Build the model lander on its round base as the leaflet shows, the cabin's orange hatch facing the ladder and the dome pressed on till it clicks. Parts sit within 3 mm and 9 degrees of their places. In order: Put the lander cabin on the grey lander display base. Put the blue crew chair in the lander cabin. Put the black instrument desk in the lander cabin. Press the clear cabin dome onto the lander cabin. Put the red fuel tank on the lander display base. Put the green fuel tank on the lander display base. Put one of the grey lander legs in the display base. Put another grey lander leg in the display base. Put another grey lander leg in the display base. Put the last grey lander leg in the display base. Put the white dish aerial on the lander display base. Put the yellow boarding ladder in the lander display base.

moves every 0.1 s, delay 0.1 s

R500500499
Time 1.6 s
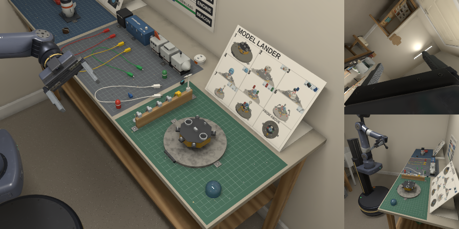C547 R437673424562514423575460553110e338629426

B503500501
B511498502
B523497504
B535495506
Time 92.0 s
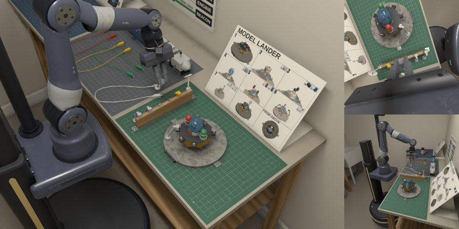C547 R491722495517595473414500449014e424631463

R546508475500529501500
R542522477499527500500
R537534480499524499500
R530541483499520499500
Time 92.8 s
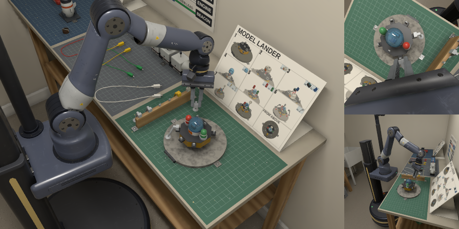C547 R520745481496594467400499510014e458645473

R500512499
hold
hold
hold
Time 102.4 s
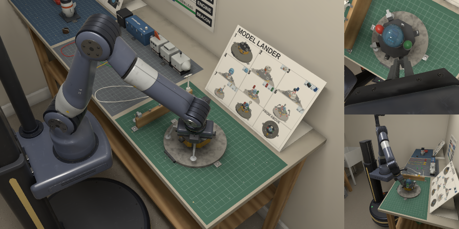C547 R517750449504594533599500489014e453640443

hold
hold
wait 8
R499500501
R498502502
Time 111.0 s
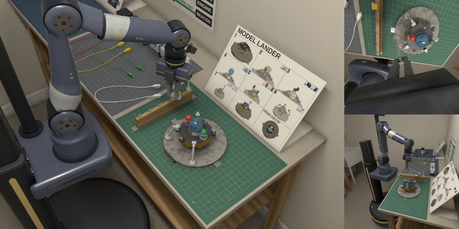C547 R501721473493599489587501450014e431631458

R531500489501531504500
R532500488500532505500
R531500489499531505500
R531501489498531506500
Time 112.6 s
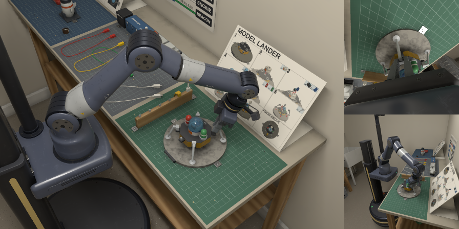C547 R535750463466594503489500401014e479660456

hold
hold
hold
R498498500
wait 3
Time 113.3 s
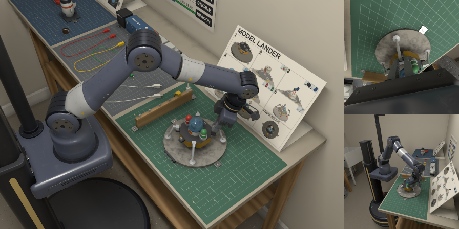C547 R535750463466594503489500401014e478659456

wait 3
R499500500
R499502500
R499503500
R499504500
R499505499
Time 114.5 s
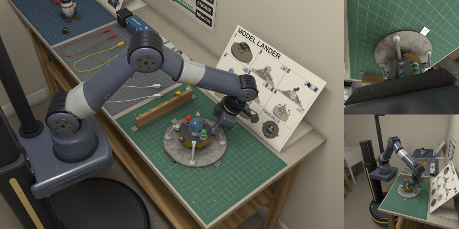C547 R535754463466594503489500401014e480661456

R499505500
R499508500
R500500500
hold
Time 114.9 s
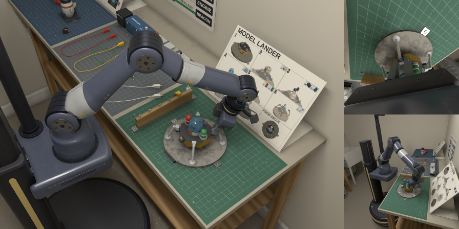C547 R535754463466594503489500401014e480661456

R499500500
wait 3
R499500500500500500510
R499500499500500500507
hold
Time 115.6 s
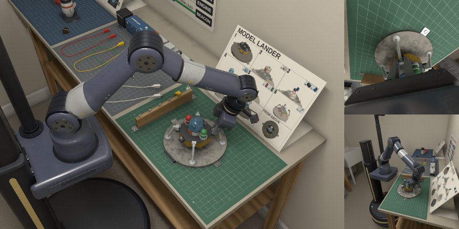C547 R535754463466594503489500401020e480661456

hold
R500497500
R503488500
R505479502501501500500
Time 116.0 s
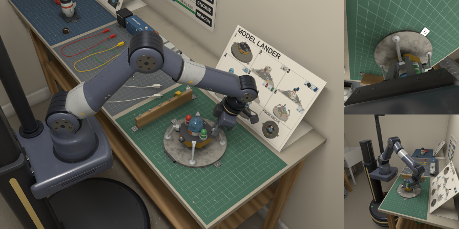C547 R535752463466594503489500401021e479661456

R502475513501507500500
R496477528501513500500
R487484544501518500500
R480493552502522501506
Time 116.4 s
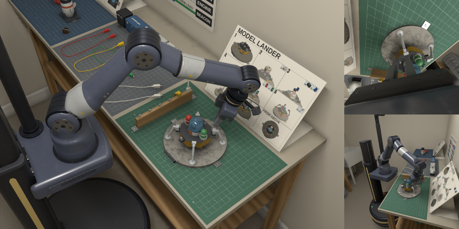C547 R535744471467594509476501403021e475656459

R478497554502524503500
R478497556503524503500
R477497556503524504500
R477497556503524505500
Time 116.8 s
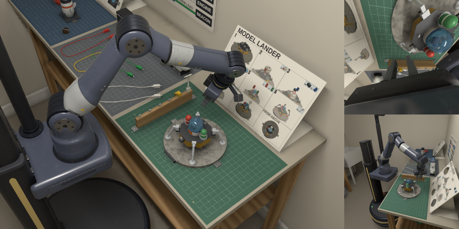C547 R525742495469592523444502417027e468651466

R479502552503521505500
R481507544503517504500
R486515530502511502500
R491521515501504501500
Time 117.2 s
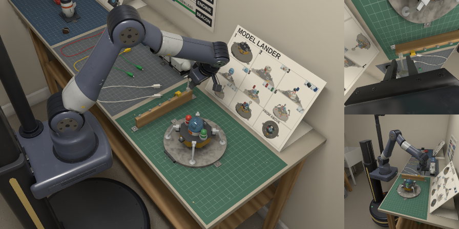C547 R516744516472589534423500436027e464649472

R493522509
R493520507
R494517507
R495515506
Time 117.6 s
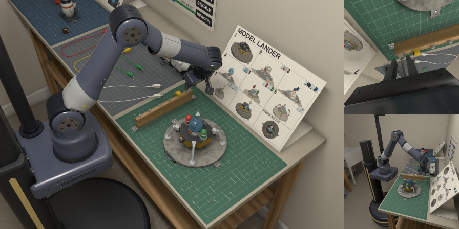C547 R513754520471589535422500438027e467652475

R496509503
hold
hold
R500499499
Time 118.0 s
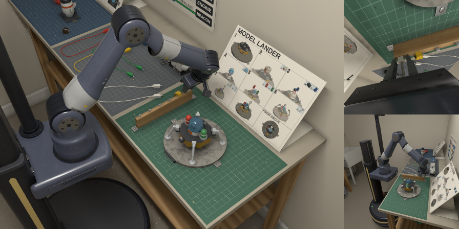C547 R512757521472589535422500438027e467652475

hold
hold
hold
R500500499
hold
hold
hold
R499499499
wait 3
R500499499501500499500
R500498498501499499473
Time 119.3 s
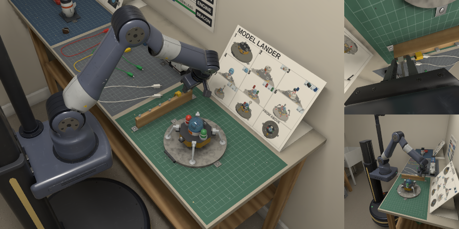C547 R512757521472589536422500438027e467652475

hold
hold
hold
hold
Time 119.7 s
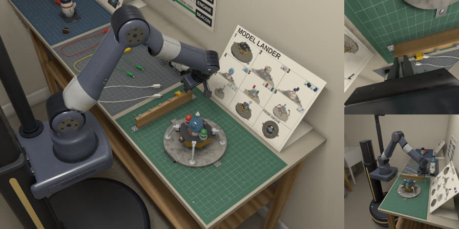C547 R512757521472589536422501437014e467652475

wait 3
R499489499
R500479498500499500500
R502475490499492497500
R504479480498483495500
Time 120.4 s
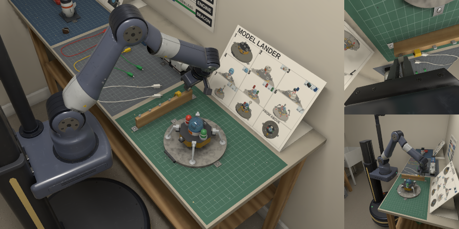C547 R512751520472589535424501436014e464650474

R506487472497476494500
R508494468496471494500
R509496466496469495500
R508497466497469497500
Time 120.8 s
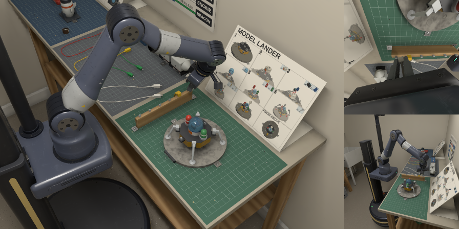C547 R516746506469594518458504409014e465650471

R508497465497468498500
R508496466497469499500
R508496465497468501500
R508496465497468502500
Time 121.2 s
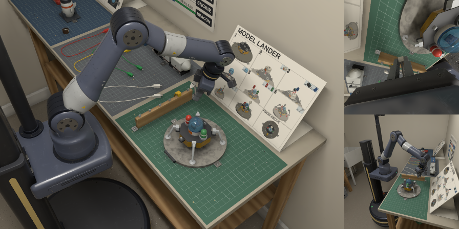C547 R520745493467594501499501400014e468652470

R509496465498468504500
R509496465498468505500
R508498467498470506500
R507501471498474507500
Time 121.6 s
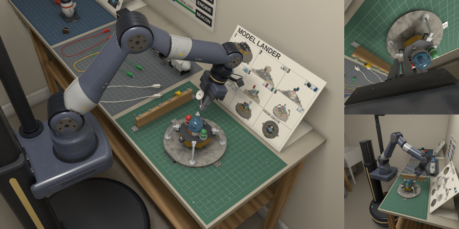C547 R525743479465592482544499410014e472654469

R504508480499482505500
R502514490499491503500
R500511496499496501500
hold
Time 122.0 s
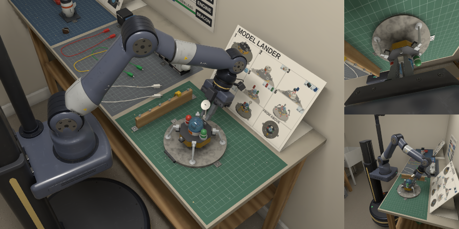C547 R527747471464589472564501423014e475658469

hold
hold
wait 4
R499500499
R500503499500501499500
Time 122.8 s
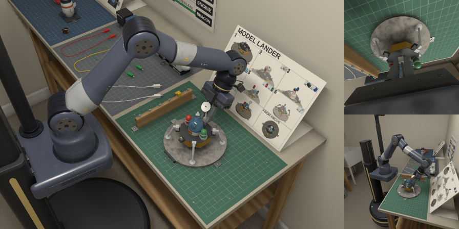C547 R527748471464589471564501423014e475658469

R500505499
R499506500500501499500
R499505500
R499505500
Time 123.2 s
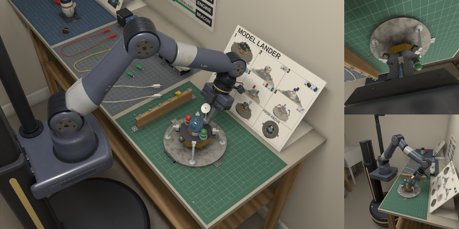C547 R527750471465589472563500422014e475658469

R500505500
R499505500
R499505499
R500505499
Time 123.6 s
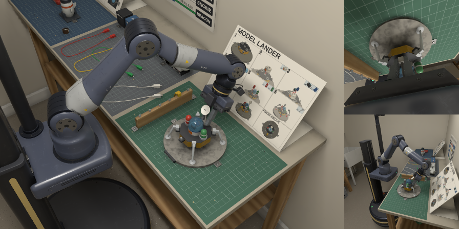C547 R527752471465589472563500422014e476659469

R500506500
R499508500
R500500500
hold
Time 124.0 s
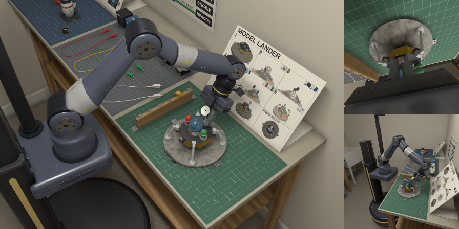C547 R527752471465589471563500422014e476659470

hold
hold
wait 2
R499500499500500500510
R499500499500500500507
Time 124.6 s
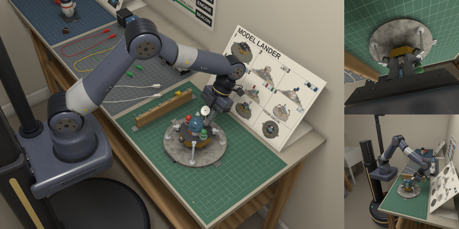C547 R527752471465589471563500422016e476659469

hold
R500499500
R501495501
R504486504
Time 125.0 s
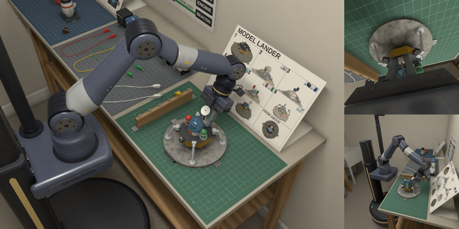C547 R527752472465589471563500422021e476659470

R508476507
R511471508500500499500
R507474511499504496500
R497483517496512491500
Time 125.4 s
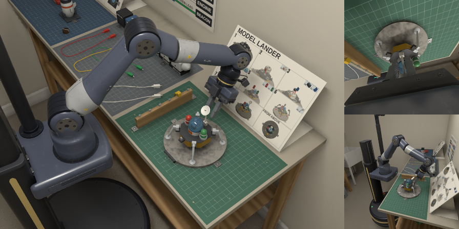C547 R531741476467590472561498421021e475658471

R488493522493519486508
R483500524493523484500
R482502523494524483500
R481502523494525483500
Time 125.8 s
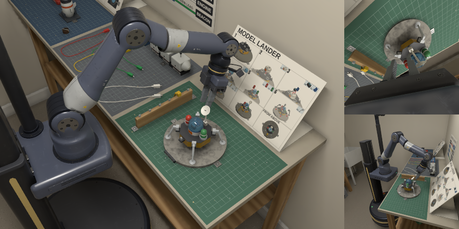C547 R525740486479594472530479407029e465651474

R481502523495525483500
R482503524496525482500
R482503523498525482500
R481502523499526482500
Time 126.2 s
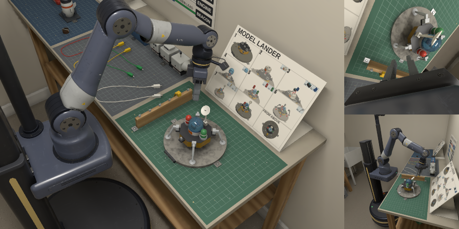C547 R517742496494596472488472405029e455645477

R481502524500526483500
R482502524500525483500
R482503523501525483500
R482502523503526482500
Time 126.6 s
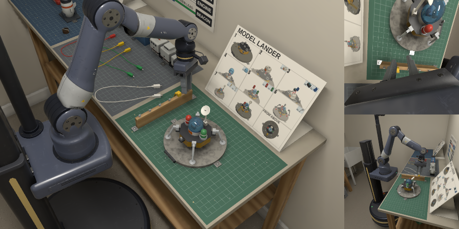C547 R508743506509596472447481417029e447641480

R484505521504524484500
R487511516504520486500
R492518509503514490500
R499521500501507495500
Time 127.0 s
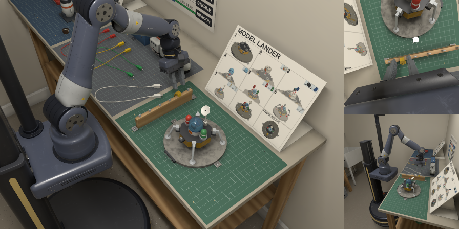C547 R503748513521594474423499436029e443640483

R503521494
R504519493
R503514495
hold
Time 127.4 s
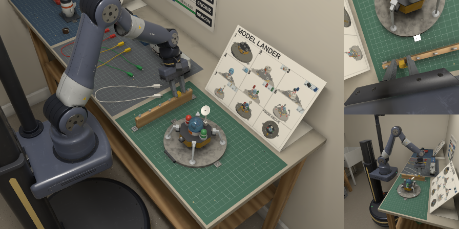C547 R504756511521594473422500438029e447643486

hold
hold
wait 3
R500500499
R501500499500499499471
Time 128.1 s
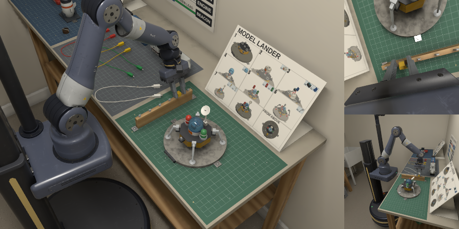C547 R504756511521594473422500438029e447643486

hold
hold
hold
hold
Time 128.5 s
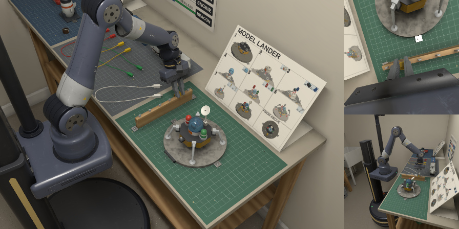C547 R505756511523594473422501437014e447643486

hold
R500490499
R500479499
R499468499
R500461499
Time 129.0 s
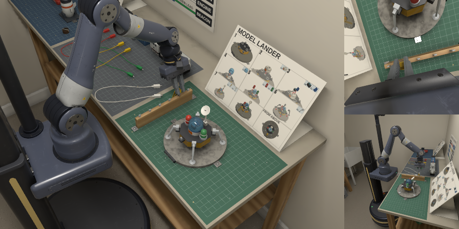C547 R505749511523594473422501437014e443640483

R500453494500496501500
R500451486501490502500
R501463475502481504500
R501477467502474505500
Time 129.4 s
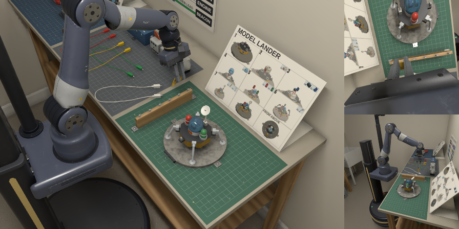C547 R505730506523595478433500426014e434634472

R501487462502471505500
R500494462502470504500
R501498461502469502500
R501499462502469501500
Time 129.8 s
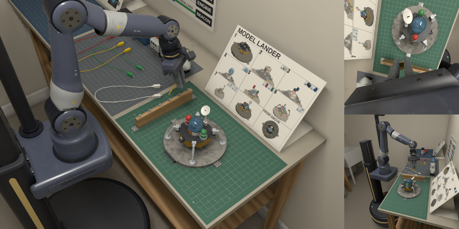C547 R506727487525597494477500403014e426630460

R501500462501469500500
R501501463501470499500
R500504462501469498500
R500508463501470498500
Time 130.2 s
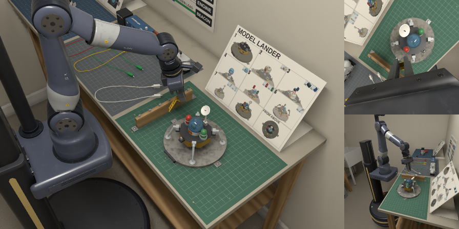C547 R507728473526596506517502401014e420629455

R501517463501470496500
R501526464501471495500
R500536470500476495500
R500541479500483496500
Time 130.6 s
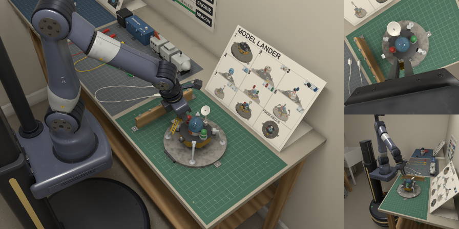C547 R507738459526595519555502416014e427630452

R500535489500490498500
R499524495
R499512499
R499503500499499500500
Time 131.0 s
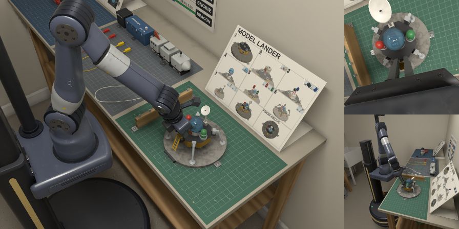C547 R507750456526594521562501421014e435632450

hold
R500500500500500500500
hold
hold
hold
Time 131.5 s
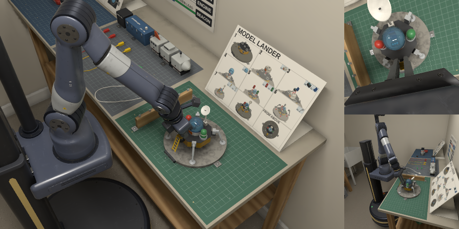C547 R507750456526594521562501422014e436632450

hold
hold
hold
hold
R500500501
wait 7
R499502501
R499504501499500500500
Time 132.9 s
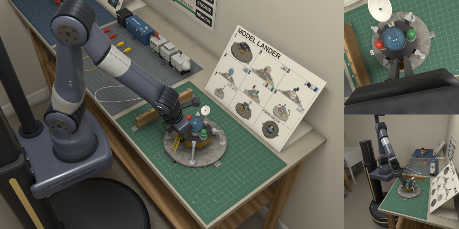C547 R507750456526594521562501422014e436633450

R500505500
R500505500
R500506500
R499506500
